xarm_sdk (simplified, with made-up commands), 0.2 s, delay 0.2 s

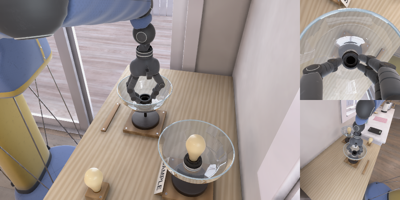R 667 -131 154, -1 0 -100, -97 -24 1, 43, tips 0 -33 176, 15 33 178, -15 33 178. Base. Camera 743 -850 713, -6 78 -63, 100 7 -1
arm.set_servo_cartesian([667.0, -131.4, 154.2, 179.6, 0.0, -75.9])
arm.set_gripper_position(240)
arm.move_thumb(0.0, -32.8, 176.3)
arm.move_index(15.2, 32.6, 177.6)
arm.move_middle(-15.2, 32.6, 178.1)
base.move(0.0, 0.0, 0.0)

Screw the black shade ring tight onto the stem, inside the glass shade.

arm.set_servo_cartesian([667.5, -133.6, 152.5, 179.6, -0.3, -120.8])
arm.set_gripper_position(157)
arm.move_thumb(0.0, -22.2, 173.5)
arm.move_index(15.2, 23.9, 175.8)
arm.move_middle(-15.2, 22.9, 176.1)
base.move(-0.1, 0.0, 0.0)
